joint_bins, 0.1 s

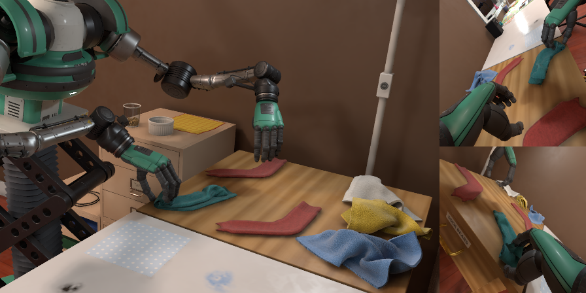R joints 50 57 -83 138 -4 -76 82, 392 -96 198, 22 3 -98, 97 13 22, 32, tips 15 25 124, 21 71 125, 4 72 125, -13 69 122, -28 70 109. L joints 59 28 -37 78 74 -81 -48, 585 112 263, 1 0 -100, -25 97 0, 42, tips 15 -18 124, 21 -75 125, 4 -75 126, -13 -76 122, -27 -78 109. Torso joints 200. Base. Camera 748 -1022 670, -22 92 -33, 97 25 7

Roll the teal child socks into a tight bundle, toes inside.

127 129 127 128 123 130 130 52 128 130 128 128 127 128 128 127 127 128 127 128 128 127 128 128 128 128 129 128 128 128 111 128 128 128 128 128 128 128 128 128 128 128 128 128 128 128 128 128 128 128
